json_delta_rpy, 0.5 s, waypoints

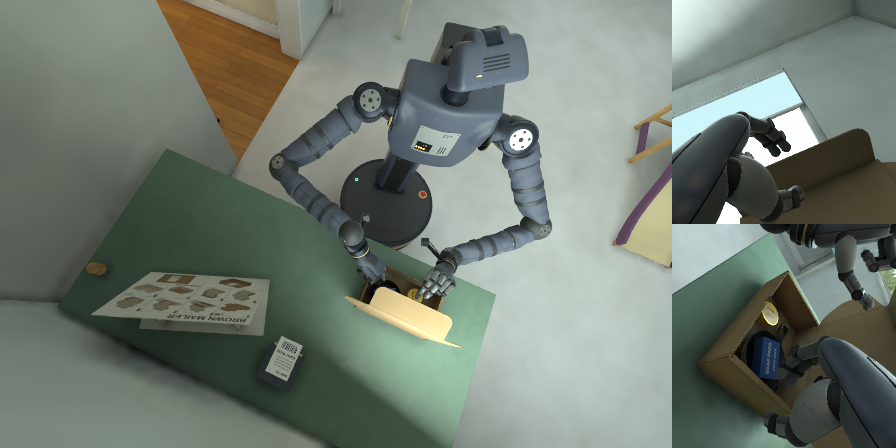R 546 -102 896, 35 -6 -93, 22 98 2, 38, tips 15 20 124, 24 73 125, 6 73 126, -10 40 62, -22 40 56. L 583 48 1024, 85 -52 3, 3 -1 -100, 42, tips 15 -22 124, 23 -78 124, 6 -81 124, -10 -41 62, -22 -39 55. Base. Camera 719 -230 1981, -29 -1 -96, -22 97 5

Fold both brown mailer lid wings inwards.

{"right": {"position": {"x": 4.3, "y": -18.2, "z": 31.5}, "rotation": {"roll": 9.7, "pitch": 8.6, "yaw": -13.1}, "grip": 0.40, "thumb": {"thumb_x": -0.1, "thumb_y": 0.2, "thumb_z": 0.1}, "index": {"index_x": 0.0, "index_y": 0.7, "index_z": -0.1}, "middle": {"middle_x": -0.4, "middle_y": 0.7, "middle_z": -0.1}, "ring": {"ring_x": 0.0, "ring_y": -0.1, "ring_z": 3.3}, "little": {"little_x": 0.5, "little_y": -0.4, "little_z": 2.9}}, "left": {"position": {"x": -15.3, "y": 19.4, "z": 11.2}, "rotation": {"roll": 5.8, "pitch": 14.7, "yaw": 0.8}, "grip": 0.40, "thumb": {"thumb_x": 0.2, "thumb_y": 1.1, "thumb_z": -0.1}, "index": {"index_x": 0.5, "index_y": 4.1, "index_z": 1.8}, "middle": {"middle_x": 0.1, "middle_y": 7.2, "middle_z": 1.0}, "ring": {"ring_x": 0.3, "ring_y": 1.0, "ring_z": 3.6}, "little": {"little_x": 0.5, "little_y": 0.5, "little_z": 4.2}}}
